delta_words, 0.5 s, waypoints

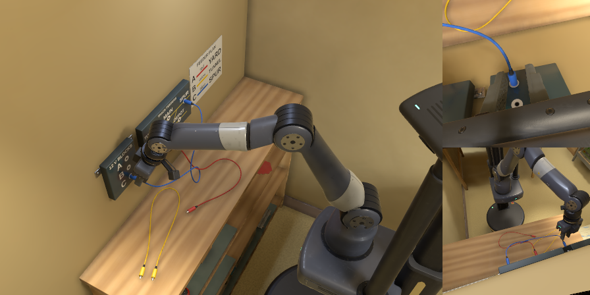R -234 1006 828, -37 92 13, -37 -1 -93, 28. Base. Camera 1235, 0 73 69, 100 0 0

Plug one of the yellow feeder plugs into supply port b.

R right 38 down 11 near 55 ccw 21 B500500500
